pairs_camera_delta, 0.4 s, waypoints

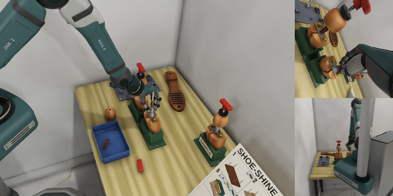R 15 43 1034, 17 84 52, 72 -46 52, 10, tips 15 34 125, 21 58 125, 4 60 126. Base. Camera 1687, 4 -72 -69

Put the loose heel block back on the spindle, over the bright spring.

grip=+54 thumb thumb_x=+0 thumb_y=-29 thumb_z=-1 index index_x=+0 index_y=+30 index_z=+0 middle middle_x=+0 middle_y=+27 middle_z=-1 | base forward=+0 left=+0 turn_left=+0.0
